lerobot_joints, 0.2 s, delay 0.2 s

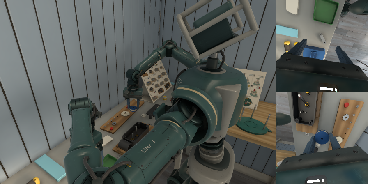R joints 111 21 -119 103 -74 66 -41, 425 -65 992, -1 0 -100, 91 41 0, 46. L joints 123 87 -121 126 -87 91 -51, 327 366 1028, 0 0 -100, -100 -1 0, 99. Torso joints 446. Base. Camera -48 632 1494, 48 -76 -43, -84 -54 1
{"right_j1.pos": 110.7, "right_j2.pos": 21.3, "right_j3.pos": -118.9, "right_j4.pos": 103.1, "right_j5.pos": -74.2, "right_j6.pos": 66.0, "right_j7.pos": -40.9, "right_grip.pos": 41, "left_j1.pos": 123.2, "left_j2.pos": 87.5, "left_j3.pos": -120.9, "left_j4.pos": 126.4, "left_j5.pos": -87.2, "left_j6.pos": 91.1, "left_j7.pos": -51.1, "left_grip.pos": 90, "t1.pos": 446.4, "forward.pos": 0.0, "left.pos": 0.0, "turn_left.pos": 0.0}

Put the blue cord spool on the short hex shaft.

{"right_j1.pos": 110.5, "right_j2.pos": 6.9, "right_j3.pos": -114.5, "right_j4.pos": 103.8, "right_j5.pos": -73.1, "right_j6.pos": 64.9, "right_j7.pos": -35.4, "right_grip.pos": 32, "left_j1.pos": 123.2, "left_j2.pos": 87.5, "left_j3.pos": -120.9, "left_j4.pos": 126.4, "left_j5.pos": -87.2, "left_j6.pos": 91.1, "left_j7.pos": -51.2, "left_grip.pos": 90, "t1.pos": 446.5, "forward.pos": 0.0, "left.pos": 0.0, "turn_left.pos": 0.0}
